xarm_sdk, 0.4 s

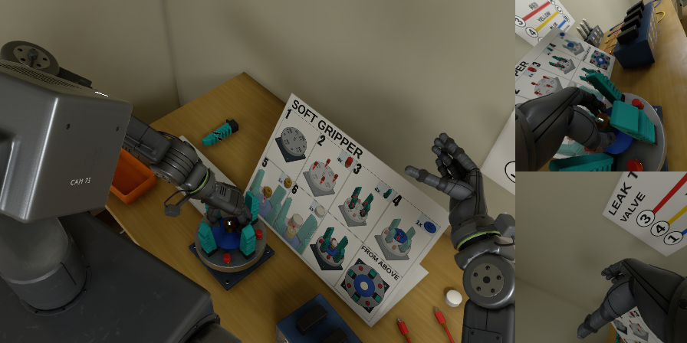R 514 -230 444, 17 97 17, 98 -15 -15, 81, tips 13 -10 103, 18 89 104, 3 90 105, -11 90 102, -24 88 86. L 417 78 112, 0 1 -100, -45 89 0, 33, tips 13 -16 104, 20 -62 105, 5 -62 105, -8 -34 55, -18 -33 50. Base. Camera -19 -284 998, 52 35 -78, 56 -83 0
right.set_servo_cartesian([514.5, -229.7, 443.5, -40.0, -76.9, -59.5])
right.set_gripper_position(850)
right.move_thumb(12.5, -10.4, 103.3)
right.move_index(17.8, 89.0, 104.3)
right.move_middle(3.3, 89.6, 105.3)
right.move_ring(-10.6, 89.9, 102.2)
right.move_little(-23.6, 87.9, 85.8)
left.set_servo_cartesian([417.1, 78.2, 112.0, 179.7, 0.2, -153.0])
left.set_gripper_position(351)
left.move_thumb(12.9, -16.2, 104.5)
left.move_index(20.2, -62.4, 105.4)
left.move_middle(5.4, -61.8, 105.2)
left.move_ring(-8.2, -34.0, 55.5)
left.move_little(-18.0, -32.9, 49.7)
base.move(0.0, 0.0, 0.0)

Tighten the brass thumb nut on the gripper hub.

right.set_servo_cartesian([514.8, -230.3, 443.2, -39.7, -76.9, -59.8])
left.set_servo_cartesian([417.5, 77.8, 111.4, 179.9, 0.1, -111.4])
left.set_gripper_position(353)
left.move_thumb(13.1, -15.9, 104.5)
left.move_index(20.2, -62.7, 105.4)
left.move_middle(4.8, -61.8, 105.2)
left.move_ring(-8.2, -34.0, 55.6)
left.move_little(-17.4, -33.1, 48.9)
base.move(0.0, -0.1, 0.0)
